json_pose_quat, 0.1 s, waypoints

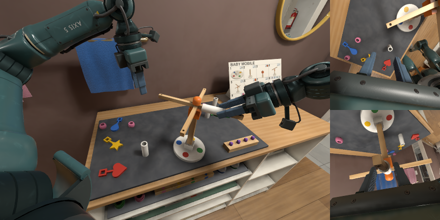R 479 33 1093, -3 79 -62, -100 -3 0, 42. L 403 293 1147, 10 -6 -99, -55 -84 -1, 44. Base. Head 28 36. Camera 107 41 1327, 72 38 -58, 47 -88 0
{"right": {"position": [0.479, 0.033, 1.093], "rotation": [0.303, -0.644, 0.627, 0.316], "gripper": 0.042}, "left": {"position": [0.403, 0.293, 1.147], "rotation": [0.013, 0.956, -0.287, 0.054], "gripper": 0.044}, "base": [0.000, 0.000, 0.000], "head": [0.492, 0.622]}

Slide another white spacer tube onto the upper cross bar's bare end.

{"right": {"position": [0.476, 0.003, 1.119], "rotation": [0.304, -0.644, 0.626, 0.318]}, "left": {"position": [0.397, 0.295, 1.098], "rotation": [0.050, 0.895, -0.430, 0.110], "gripper": 0.048}, "head": [0.489, 0.622]}
